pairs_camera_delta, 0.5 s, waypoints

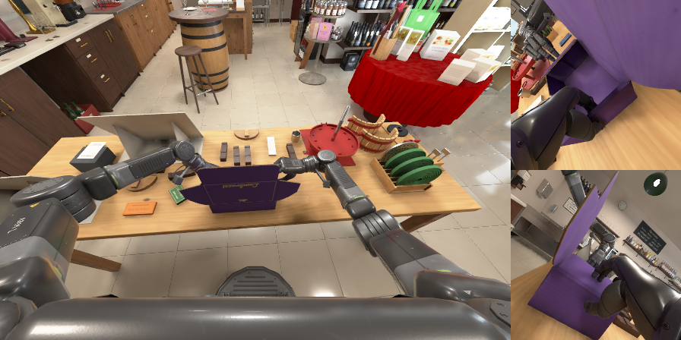R 68 40 698, -68 51 52, -72 -36 -59, 48, tips 15 15 125, 24 79 125, 6 78 125, -10 40 66, -21 39 60. L -174 79 726, -12 60 79, -99 -14 -4, 3, tips 18 -35 124, 22 -54 124, 8 -52 123, -10 -44 55, -22 -42 51. Base. Head 0 52. Camera 1464, 0 -62 -78

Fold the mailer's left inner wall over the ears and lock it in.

R: position x=-8 y=+7 z=+8 rotation rx=+2.2 ry=+15.9 rz=-12.7 grip=+1 thumb thumb_x=+0 thumb_y=+0 thumb_z=+0 index index_x=+0 index_y=-1 index_z=+0 middle middle_x=+0 middle_y=+2 middle_z=+1 ring ring_x=+0 ring_y=+0 ring_z=+0 little little_x=+0 little_y=+0 little_z=-1 | L: position x=+0 y=+6 z=+6 rotation rx=-0.5 ry=+0.0 rz=-0.1 grip=-3 thumb thumb_x=+3 thumb_y=-41 thumb_z=-23 index index_x=-3 index_y=+17 index_z=-8 middle middle_x=-3 middle_y=+15 middle_z=-8 ring ring_x=+0 ring_y=+1 ring_z=+1 little little_x=+1 little_y=+0 little_z=-1 | base forward=+0 left=+0 turn_left=+0.0
